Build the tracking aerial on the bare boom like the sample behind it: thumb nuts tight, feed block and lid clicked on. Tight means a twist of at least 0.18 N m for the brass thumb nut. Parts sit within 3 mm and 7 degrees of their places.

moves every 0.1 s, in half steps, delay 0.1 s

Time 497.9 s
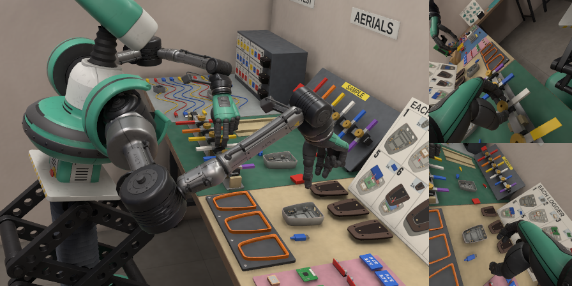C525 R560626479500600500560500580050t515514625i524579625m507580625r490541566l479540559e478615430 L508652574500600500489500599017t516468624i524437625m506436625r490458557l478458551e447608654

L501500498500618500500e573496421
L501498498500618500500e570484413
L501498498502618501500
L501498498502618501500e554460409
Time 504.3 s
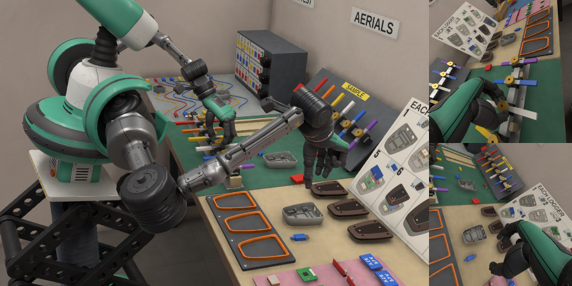C525 R560626479500600500560500580050t515514625i524579625m507580625r490541566l479540559e478614430 L507652574500600500420500560016t516468624i524436625m506437625r490459557l479459552e439590657

L501498498500590500500r500499499e527596497
L500498500500602500500
L500498500500610500500
L501498498500616500500
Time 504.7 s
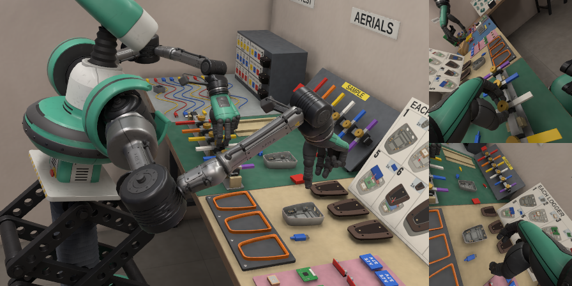C525 R560626479500600500560500580050t515514625i524579625m507580625r490541566l479540559e478614430 L508652574500600499473500596016t516468624i524436625m506437625r490458556l478459551e444606656

L501498498500618500500
L501498498500618500500e574496417
L501498498502618501500e568478412
L499498497503618499500e560472410
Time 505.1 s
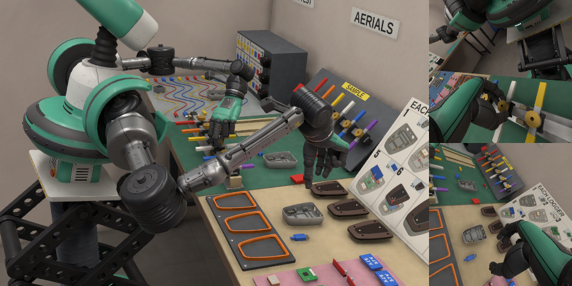C525 R560626479500600500560500580050t515514625i524579625m507580625r490541566l479540559e478614430 L508652574500600498555502584016t516468624i524436625m506437625r490458556l478459551e459611642

L499498497503618499500e549446412
L501498498503616499500e538434416
L500498500503594499500
L500496500503552499500
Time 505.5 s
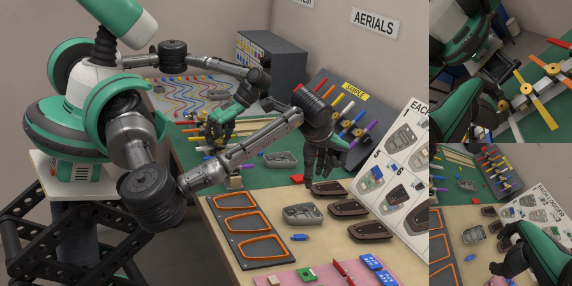C525 R560626479500600500560500580050t515514625i524579625m507580625r490541566l479540559e478614430 L508652573499600498599501514016t516468624i524436625m506437625r490458556l478459551e470601625

hold
hold
Lt498489497i498506498m500506498r500499499
hold
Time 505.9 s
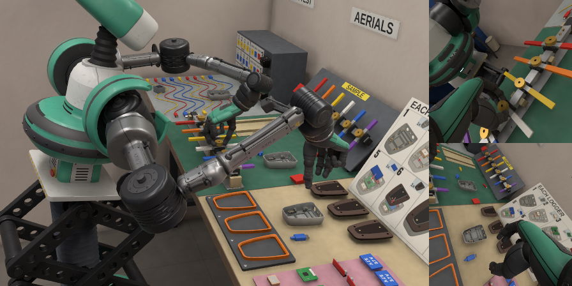C525 R560626479500600500560500580050t515514625i524579625m507580625r490541566l479540559e478614430 L508652573499600498600501491016t517468624i524436625m506437625r490458556l478459551e471600621

hold
L499496502m500506498
hold
hold
